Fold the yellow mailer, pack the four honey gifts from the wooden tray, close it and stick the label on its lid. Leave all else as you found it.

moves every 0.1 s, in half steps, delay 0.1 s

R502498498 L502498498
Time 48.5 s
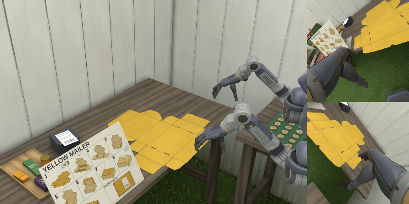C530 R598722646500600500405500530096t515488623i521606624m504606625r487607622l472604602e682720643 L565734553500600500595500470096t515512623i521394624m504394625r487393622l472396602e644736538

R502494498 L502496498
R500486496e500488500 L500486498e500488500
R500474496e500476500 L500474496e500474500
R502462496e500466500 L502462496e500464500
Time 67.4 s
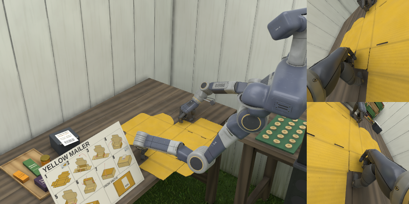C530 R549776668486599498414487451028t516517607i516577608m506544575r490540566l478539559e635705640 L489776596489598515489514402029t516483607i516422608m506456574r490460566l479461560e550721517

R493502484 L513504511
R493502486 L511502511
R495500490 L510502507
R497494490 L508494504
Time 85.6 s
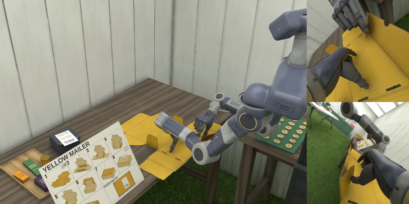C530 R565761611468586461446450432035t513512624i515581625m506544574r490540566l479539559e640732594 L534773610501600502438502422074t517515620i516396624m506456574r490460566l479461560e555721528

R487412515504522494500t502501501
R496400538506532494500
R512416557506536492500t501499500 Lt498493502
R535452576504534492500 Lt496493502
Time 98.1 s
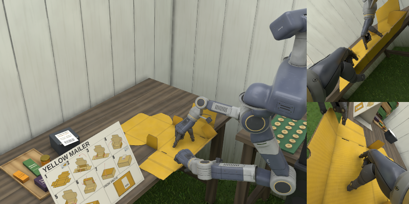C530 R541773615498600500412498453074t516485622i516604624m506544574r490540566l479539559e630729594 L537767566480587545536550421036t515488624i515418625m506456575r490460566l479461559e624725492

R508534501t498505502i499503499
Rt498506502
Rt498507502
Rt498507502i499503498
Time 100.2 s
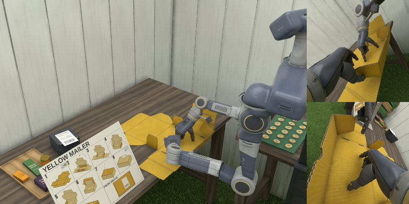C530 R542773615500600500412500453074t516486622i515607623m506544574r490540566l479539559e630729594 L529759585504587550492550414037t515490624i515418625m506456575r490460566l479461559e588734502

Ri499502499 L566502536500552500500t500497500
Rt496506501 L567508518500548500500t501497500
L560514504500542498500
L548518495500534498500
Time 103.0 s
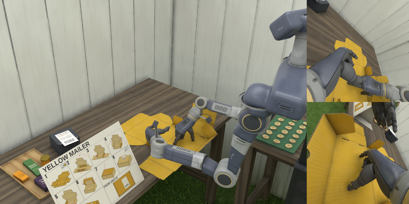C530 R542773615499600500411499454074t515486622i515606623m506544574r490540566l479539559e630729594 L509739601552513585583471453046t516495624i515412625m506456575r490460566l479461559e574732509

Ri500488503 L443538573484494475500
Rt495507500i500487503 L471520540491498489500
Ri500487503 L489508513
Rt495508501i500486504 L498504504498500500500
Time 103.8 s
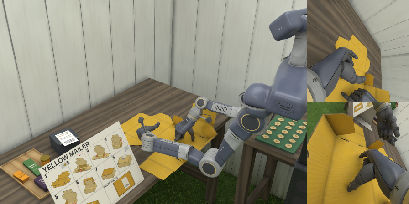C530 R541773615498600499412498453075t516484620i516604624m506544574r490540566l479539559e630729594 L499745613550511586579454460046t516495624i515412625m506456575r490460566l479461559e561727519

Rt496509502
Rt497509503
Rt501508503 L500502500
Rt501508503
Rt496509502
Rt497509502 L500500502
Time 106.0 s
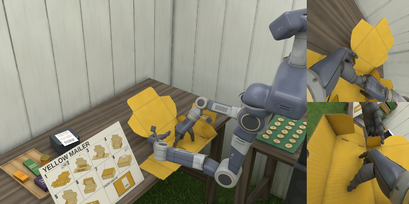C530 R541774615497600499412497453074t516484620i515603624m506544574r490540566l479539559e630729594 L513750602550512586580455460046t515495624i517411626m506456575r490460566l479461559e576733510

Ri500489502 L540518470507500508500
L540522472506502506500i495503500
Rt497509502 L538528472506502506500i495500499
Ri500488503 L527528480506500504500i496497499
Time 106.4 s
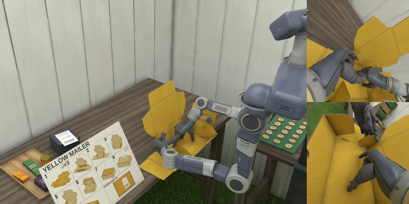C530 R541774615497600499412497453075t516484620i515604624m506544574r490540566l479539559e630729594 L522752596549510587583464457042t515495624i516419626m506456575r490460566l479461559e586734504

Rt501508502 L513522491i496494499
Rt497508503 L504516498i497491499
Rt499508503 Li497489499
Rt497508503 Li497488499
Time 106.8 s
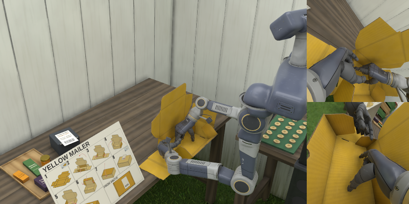C530 R541774615497600499412497453074t515484620i515604624m506544574r490540566l479539559e630729594 L525754593549509587584468456041t515494624i515420625m506456575r490460566l479461559e590734501

Li496487499
Rt502508502 Li496486499
Rt497508502i501487503 Li496486498
Rt498508502 Li496486498
Rt497508502 Li496485497
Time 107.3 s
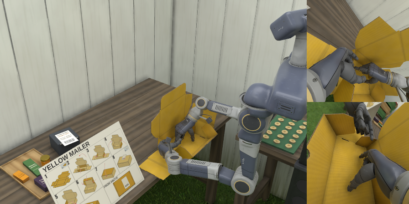C530 R541774615497600500412497453074t515484620i515604624m506544574r490540566l479539559e630729594 L525754593549509587584468456043t515494624i515417626m506456575r490460566l479461559e590734501

Li496484497
Rt500508503 Li496484497
Rt498508502i502487503 Li495484497
Rt502507503 Li495484497
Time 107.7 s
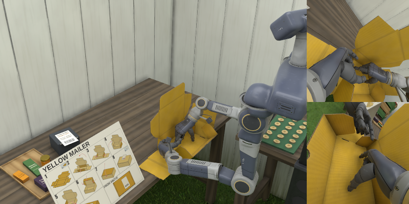C530 R541774614497600499412497453074t515484620i515604624m506544574r490540566l479539559e630729594 L525754593549509587584468456044t515495624i516414626m506456575r490460566l479461559e590734501

Rt497508502
Rt498508502 Li494484496
Rt497508502
Rt499508502
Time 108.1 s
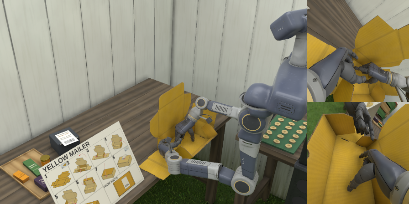C530 R541774615497600499412497453074t516484620i515604624m506544574r490540566l479539559e630729594 L525754593549509587584468456045t515495624i516413626m506456575r490460566l479461559e590734501

Rt497508502i501487503
Li493484496
Rt501507503
hold
Rt498508503
Rt497508502 Li492484496
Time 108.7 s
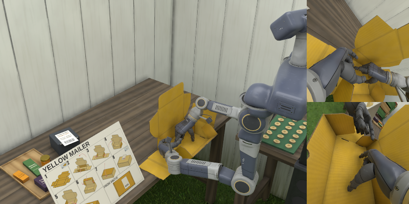C530 R541774615497600500412497453074t516484620i515604624m506544574r490540566l479539559e630729594 L525753593549509587584469456045t515495624i516412625m506456575r490460566l479461559e590734501

hold
Rt501507502
Rt497508502 Li492485496
Rt498508502
R512514505500502494500t499511505i501483503
R519464509500508494500t499515505i500481502 Li492486496
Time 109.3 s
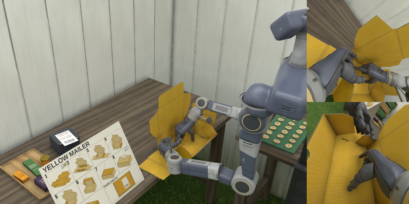C530 R542773615498600500411498454073t515486620i515604624m506544574r490540566l479539559e630729594 L525753593549509587584469456046t515495624i515411626m506456575r490460566l479461559e590734501

R523414509500514496500t501512503i500484501
R522382507500520500500t501508500i499492499
R531396490500530506500t501508499i500498499
R545436459499548518500t500509500i500497500 L496520498
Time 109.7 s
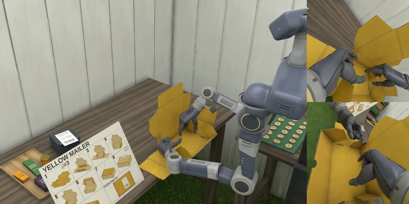C530 R547755616498600500406498466048t515501625i515584625m506544574r490540566l479539559e632730593 L525753594549509587584469456045t515495624i515413626m506456575r490460566l479461559e590734501

R554474433500560526500t500503500i500495500
R555494427500562528500t501520499i502477497m500500498r500500498l500500499
R548502431500560528500t500504500i500500501m500500501r499500500l500500501 Li491483495
R536510438502554524500i500505501m500500501r500500501l500500501
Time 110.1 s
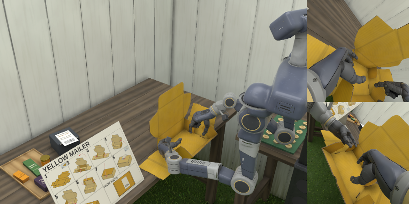C530 R558749603480598505402480509026t516516624i516570624m506544573r490540565l479539559e658734582 L525753594549509587584469456045t515495624i515413626m506456575r490460566l479461559e590734501

R522516443501548520500t499495500i499511501r500500501
R509524448501548518500t500498500 Li492483495
R485548453499552510500
R459566455500556504500 Li492482495
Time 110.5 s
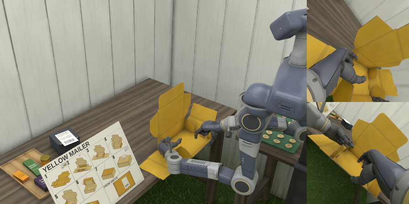C530 R562753590470594516416466543035t515512624i515581626m506544574r490540566l479539560e676731582 L525753594549509587584469456045t515495624i515413625m506456575r490460566l479461559e590734501

R460552473502546504500
R478520493
Li493482495
hold
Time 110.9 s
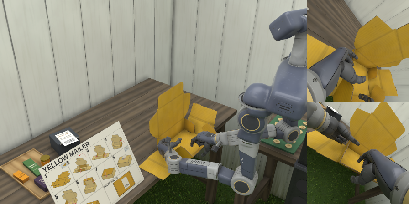C530 R556762585473593524431464562036t515512625i515581626m506544574r490540566l479539560e662734585 L525753594549509587584469456045t515495624i515413625m506456575r490460566l479461559e590734501

hold
hold
R496504502
R496504504 Li492482495
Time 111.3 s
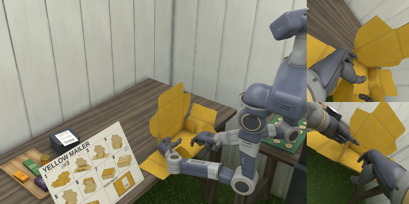C530 R556761585473593524430464562036t515512625i515581626m506544574r490540566l479539560e662734585 L525753594549509587584469456045t515495624i515412625m506456575r490460566l479461559e590734501

hold
hold
R496502504 Li492481495
R481494515500502500500
R466484526
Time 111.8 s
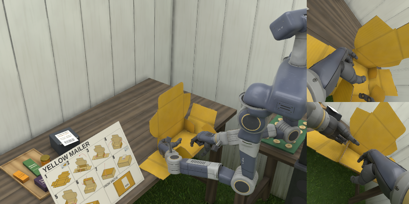C530 R556762586473593524430464562036t515512625i515581626m506544574r490540566l479539560e662734585 L525753594549509587584469456045t515495624i515412625m506456575r490460566l479461559e590734501

R462480528
R464482528 L496522500496500496500
R466488528 L496528502504500504500
R466492526 L498534502511500515500i493483495
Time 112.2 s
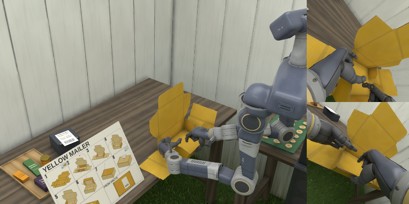C530 R549758591473593524431464563037t515511625i515581626m506544574r490540566l479539560e655734586 L525753594549509587584470456046t515495624i515411625m506456575r490460566l479461559e590734501

R479496517 L502536500515500519500i493488496
R494500508t500502500 L502536498515500517500i492490497
L502534498513500513500i492492497
R504500500t500503500 L500532498507498508500t499498500i495497499
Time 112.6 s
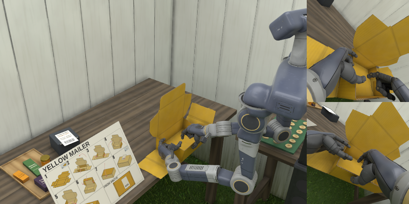C530 R545756594473593524431464563037t515510625i515581626m506544574r490540566l479539560e652734586 L525756594548506588588491453050t516495624i516404625m506456575r490460566l479461559e590734502

R528494494500492500500 L500528500502498502500t496490500i499513501m500500498r500500498l500500499
R559486490500482500500t500501500 L502526500498500498500t494482499i500523501m500500497r500500497l500500497
R584476495500466500500t500499500 Lt493482498i500524499m500500497r500500497
R592466502502456502500 Lt493495499i498514498m500500497r500500497l501500497
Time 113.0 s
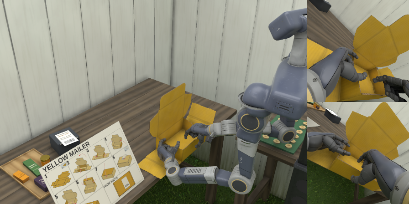C530 R551755593472593522427464558035t515513625i515581626m506544574r490540566l479539560e660734585 L524758594547504588588498453032t523483625i518414626m506456573r490460564l479461558e588734503

R560474506502470504500 Lt493505500i497502499m500500497r500500497
R520490503502490502500 Lt493510501i497494500m500500497r500500497l501499498
Lt493512501i497493501m500500497r500500497l500500498
Lt493511500i497493500m500500497r500499498l500499498
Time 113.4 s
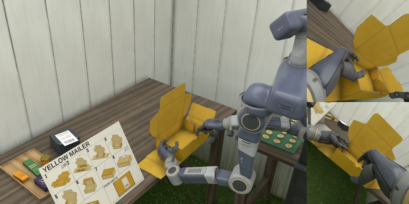C530 R564750593466593516417462541035t515512625i515581626m506544574r490540566l479539560e680730580 L525758594547504588588498453023t522478624i518424625m506456569r490460561l479460555e588734503

R498502500 Lt493509500i497493500l500499499
Lt493508500i497493500m500500501r500499501l500500501
R500500500 Li497493500m500500503r500499502l500501502
R500500500 L504520498t492507500r500500503l500501503
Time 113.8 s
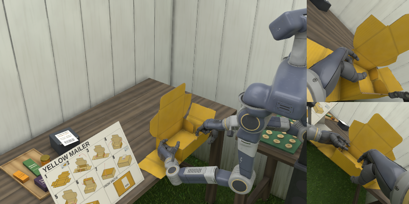C530 R564750593466593517417462541035t515512625i515581626m506544574r490540566l479539560e679730580 L525758594547504588588497453032t523486625i518421626m506456566r490459559l479459553e588734503

Li497494499m500500503
Li497493499r499500502l500500502
R500500500 Lm500500502
Lr500500502
Rt500499500i500502500 Lm500500501l501500501
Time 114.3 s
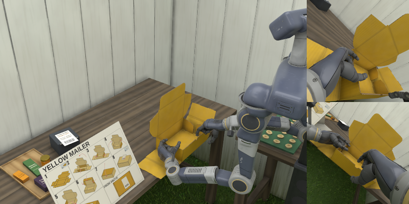C530 R564750593466593517417462541035t515512625i515581626m506544574r490540566l479539560e680730580 L525758594547505588588497453036t523489625i518419626m506456571r490459563l478460557e589734503

Rt500494501i501508501m499501512r500499505l500499501
Rt500486501i503516501m498509532r499502525l501497513 Lm500500501
Rt500480499i505517500m498538546r497527550l499509537
Rt500483497i505514497m498559535r498561547l494542546
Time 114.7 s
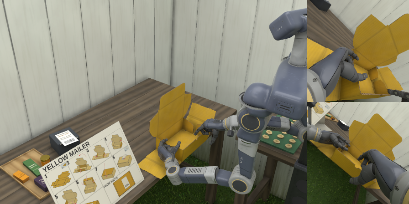C530 R564750593466593517417462541055t515501626i517595627m505548599r489539585l480536569e680730580 L525758594547505588588497453037t523489625i518419626m506456572r490459564l479460558e589734502

Rm500550516r499559526l491562527
Rt500496499m501524501r500533504l495550504
Rm500509499r500515498l499526493
Ri500501500l500510496
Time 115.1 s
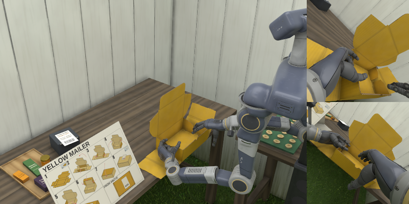C530 R564750593466593517417462541096t515488623i521605624m504603625r488600623l472597606e680730580 L525758594547505588588497453037t523489625i518419626m506456572r490459564l479460558e589734502

R517498515498496494500t500513501i500488501m500492500r500494499l501485505
R557490550493488482500t500511501i500483501m500487500r500489500l500494503 Lt492504499
R589482576490482471500t500514500m500488500r500489500l500495502
R601478583488480469500t500512500i500488500m500488500r500489500l500494501
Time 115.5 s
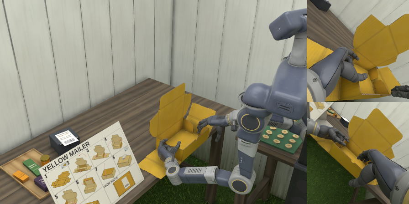C530 R573748600474596512412472537079t515499624i521591625m504595625r488596622l472593607e683729578 L525758594547504588588497453037t523489625i518419626m506456572r490459564l479460558e589734502

R599478582488478469500t500507500i500494500m500488500r500489500l501491502
R597480584492474473500t500507500i500495500m500495500r500496500
R589490586499468484500t500501500i500499500r500495500
R572506591512460507500t500507500i500496500m500499500l500499500
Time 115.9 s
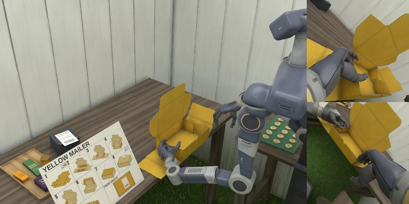C530 R596744619493600503403492522059t515509624i521583625m504585625r488586622l473585609e681729574 L525758594547505588588497453038t524490625i518419626m506456572r490459564l479460558e589734503

R554522594522454527500t500501500i500499500r500499500
R536530590530452538500t500505500i500497500r500499500
R517528583530452540500t500499500i500501500m500498500
R495520572522456531500
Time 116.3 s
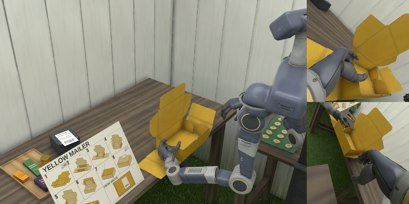C530 R606749639470594513405472485053t515513624i521580625m504583625r488583622l473584609e672731571 L525758594547505588588497453038t524490625i518418626m506456572r490459564l479460558e589734502

R478516561516458525500
R465510554513456519500e360490595
R453500551511454513500e401476608
R447496553510454507500e445472609
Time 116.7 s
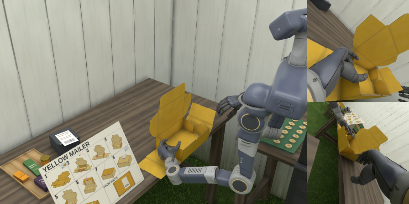C530 R600751652448585509423458452055t515512624i521582625m504582625r488582622l473584609e642733587 L525758594547505588588497453038t524490625i518418626m506456572r490459564l479460558e589734502

R445496553508454506500e481470607
R443496552508454506500e501464610
R443496552508454504500e499450612
R442498534504460504500
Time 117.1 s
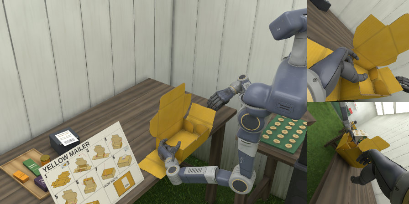C530 R587750663442581494448458426055t515512624i521582625m504582625r488582622l473584609e635726612 L525758594547505588588497453038t524490625i518418626m506456572r490459564l479460558e589734502

R437500488496476508500
R433498450489488511500
R440496438487492511500
R448496441485492511500
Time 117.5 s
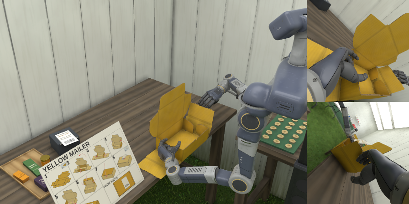C530 R575749661440578482464453420055t515512624i521582625m504582625r488582622l473584609e631719622 L525758594547505588588497453038t524490625i518418626m506456572r490459564l479460558e589734502

R450500443485492511500
R450506441487494509500m500504501
R452512441494496506500
R453518447m500505501
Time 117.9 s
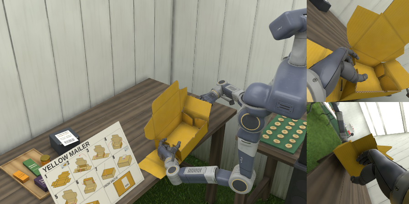C530 R563749647435569470473441424054t515512624i521582625m504579625r488582622l473584609e627721617 L524757594547504588588498453040t523491624i519416626m506456572r490459564l479460558e589734503

R459524457508504495500
R462534462519510483500m500505500
R468536464530516472500i501506501m501506500
R472534468538520464500i501508501m501508501
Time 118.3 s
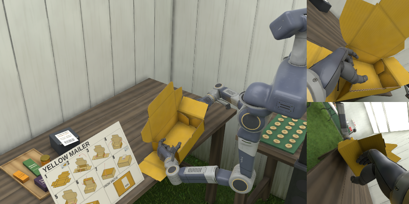C530 R557753642437575479466449421050t515512624i520576625m503577625r488582622l473584609e627724610 L524757593547506588588498453047t521496624i518411626m506456572r490459564l479460558e588734503

R474534468544522463500i502509501m502511501
R476536470547524461500i502509500m502513501
R478538473549524459500i502508500m503514501r500503499
R479532477544520465500i500502500m503511500
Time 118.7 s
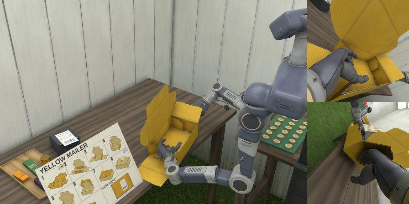C530 R554760640458590513442484420057t515511624i522585625m503583626r488581622l473584609e632729599 L524758593547507588588496453046t523496624i517413626m506456572r490459564l479460558e589734503

R488512493527512482500i499497500m502504500r500501500
R502500498510504495500i499496500 Lt499501500i500499500m500500502r500500502l500500502
Ri499497500m500498500
Ri500498500m499496500 Ll500501501
